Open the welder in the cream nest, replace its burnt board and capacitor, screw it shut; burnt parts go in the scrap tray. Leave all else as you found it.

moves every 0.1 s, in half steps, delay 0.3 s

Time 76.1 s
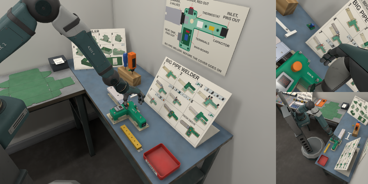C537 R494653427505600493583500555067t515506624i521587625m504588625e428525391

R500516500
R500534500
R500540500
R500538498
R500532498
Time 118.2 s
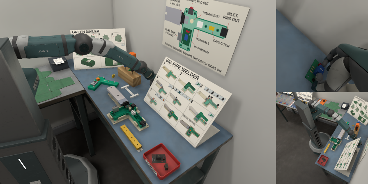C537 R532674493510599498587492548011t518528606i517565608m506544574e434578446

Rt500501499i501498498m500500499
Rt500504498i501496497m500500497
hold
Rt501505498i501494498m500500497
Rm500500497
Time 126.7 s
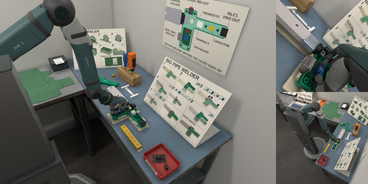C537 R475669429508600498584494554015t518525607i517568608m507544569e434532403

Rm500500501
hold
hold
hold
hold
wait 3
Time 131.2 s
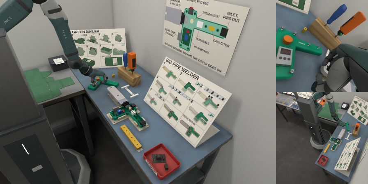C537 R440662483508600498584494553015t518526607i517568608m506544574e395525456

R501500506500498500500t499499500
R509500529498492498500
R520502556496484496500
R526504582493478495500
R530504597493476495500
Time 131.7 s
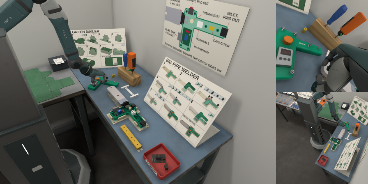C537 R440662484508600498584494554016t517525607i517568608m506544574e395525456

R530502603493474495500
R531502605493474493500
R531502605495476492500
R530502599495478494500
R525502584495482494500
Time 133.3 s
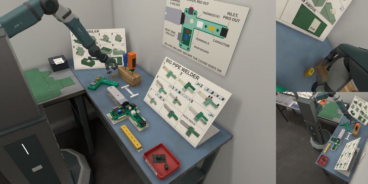C537 R455665529519598492557495582016t517525607i517568608m506544574e393541475

R502522502
R500514500m499500501
hold
hold
Rm500501501
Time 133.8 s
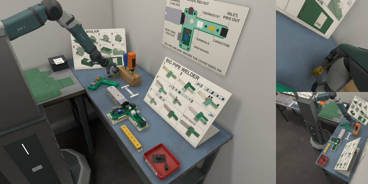C537 R455673530519598492557495582016t517525607i517568608m507543574e395548477

Rt501505500i501495500
hold
Ri501495500
Ri500495500
Rt500502500i500495500
Rt500498499i500499499
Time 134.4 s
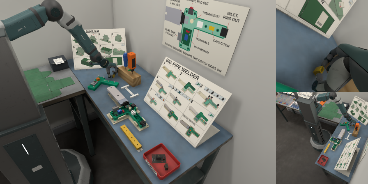C537 R455674530519598492557495582010t517529607i518565608m506544574e396549477

Rt500500498i501498498m500500499
Rt500503497i501496497m500500497
Rt500505498
Rt500503499i500497499m500500497
Rt500502500i500497500m500500497
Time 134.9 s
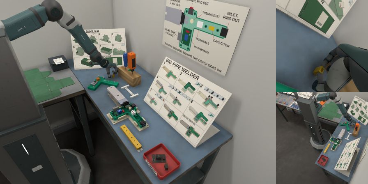C537 R455674530519598492557495582009t517528606i518562607m506544574e396549477

Rt500501500i500498500m500500497
Rm500500497
R500498500i500497499m500500497
R500492500
R500486500
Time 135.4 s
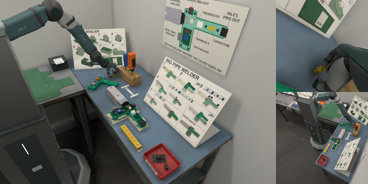C537 R455674530519598492557495582007t517530607i518562608m506544569e396549477

R500476500
R500466500
R500458500
R500458500
R500474500
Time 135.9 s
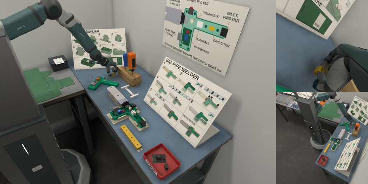C537 R455670530519598492557495582007t517530607i518562608m506544566e395547476

R500490500
hold
hold
R500484500
R500468500
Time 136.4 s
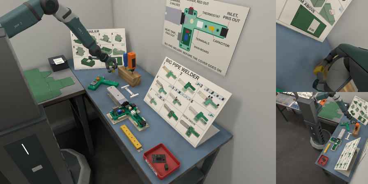C537 R455663530519598492557495582007t517530607i518562608m506544566e393541475

R500462500
R498468500
R500482500
hold
hold
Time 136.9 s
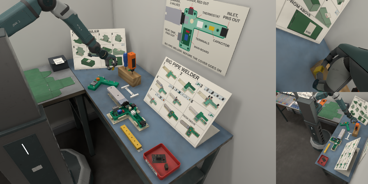C537 R455657530519598492557495582007t517530607i518562608m506544566e392537473

hold
hold
B497500501
B491500502
B484500503
B477500503
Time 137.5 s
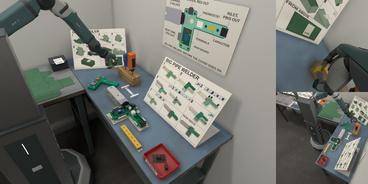C537 R455656530519598492557495582007t517530607i518562608m506544566e391535473

B470500505
B464500506
B458500507
B453500508
B448499510
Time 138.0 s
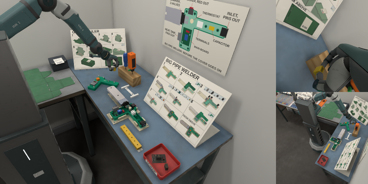C537 R460656522519598492556495582007t517530607i518562608m506544566e396535465

B443499510
B438499509
B435500509
B431499511
B428499512
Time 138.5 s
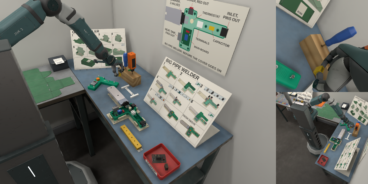C537 R471656503520598493554495584007t517530607i518562608m506544566e408535446

B427499512
B426499511
B425499512
B424499512
B424499512
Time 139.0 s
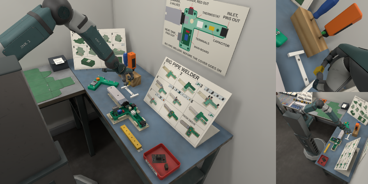C537 R490656475520598494550495587007t517530607i518562608m506544566e431535413

B425499512
B427499511
B430499511
B433499510
B436500510
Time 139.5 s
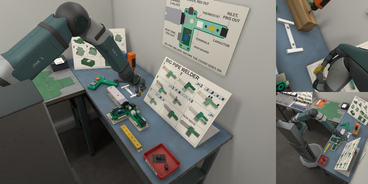C537 R507656451520598495546495589007t517530607i518562608m506544566e449535389

B440500509
B444500510
B450500509
B455500508
B461500507
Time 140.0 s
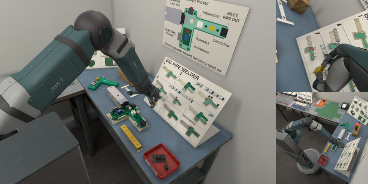C537 R525656429520598496543495590007t517530607i518562608m506544566e469535364

B467500506
B473500505
B479500504
B487500502
B494500501
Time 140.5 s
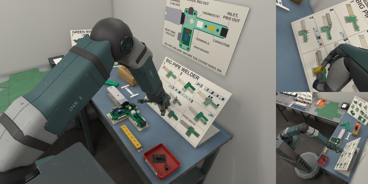C537 R536656416520598496541495591007t517530607i518562608m506544566e483535349

B497500503
B494500508
B489500515
B483500524
R498498500 B477499532
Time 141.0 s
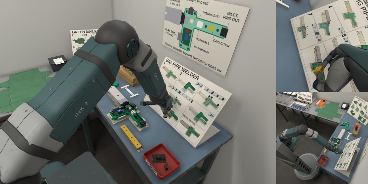C537 R538656413521598496540495592007t517530607i518562608m506544566e487535345

B472499539
B468499544
B463498551
B458498558
R498500500 B454497563
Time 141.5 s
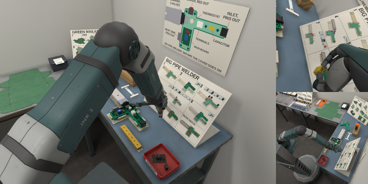C537 R531656414521598499530495595007t517530607i518562608m506544566e487535341

B450497568
R498500500500498500500 B447496573
B444496576
R500500500502500500500 B442496579
B440495581
